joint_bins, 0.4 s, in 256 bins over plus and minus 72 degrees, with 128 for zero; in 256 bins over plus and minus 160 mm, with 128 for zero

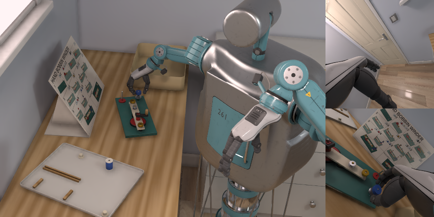R joints -51 16 74 87 82 -54 -42, -16 -671 63, 0 0 -100, 80 -61 0, 34, tips 15 22 125, 24 71 125, 6 72 125. L joints 106 56 -51 116 84 -111 54, 425 267 503, 0 0 -100, -100 0 0, 96, tips 15 12 123, 21 -106 124, 4 -106 125. Torso joints 343. Base. Camera 1133 766 1188, -56 -62 -55, -76 65 5

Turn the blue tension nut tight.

128 129 129 126 130 126 123 91 128 128 128 128 128 128 128 128 128 128 128 128 128 128 128 128 255 128 128 128 128 128 128 128 128 128 128 128 128 128
